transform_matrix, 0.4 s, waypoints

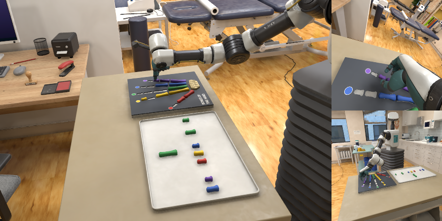R 386 -686 848, 12 -12 -98, -67 -74 1, 13, tips 15 26 124, 15 66 126, 7 43 73, -10 41 65, -22 39 58. Base. Camera 957 502 1458, -39 -76 -52, -87 48 -6
matrix: 0.735 -0.667 0.122 0.386 -0.656 -0.745 -0.122 -0.686 0.173 0.010 -0.985 0.848; gripper: 0.013; thumb: 0.015 0.026 0.124; index: 0.015 0.066 0.126; middle: 0.007 0.043 0.073; ring: -0.010 0.041 0.065; little: -0.022 0.039 0.058
base: 0.000 0.000 0.000

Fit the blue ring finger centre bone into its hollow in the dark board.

matrix: 0.735 -0.667 0.122 0.385 -0.656 -0.745 -0.123 -0.686 0.173 0.010 -0.985 0.933; gripper: 0.011; thumb: 0.015 0.028 0.124; middle: 0.007 0.043 0.075; ring: -0.010 0.041 0.066; little: -0.021 0.039 0.060
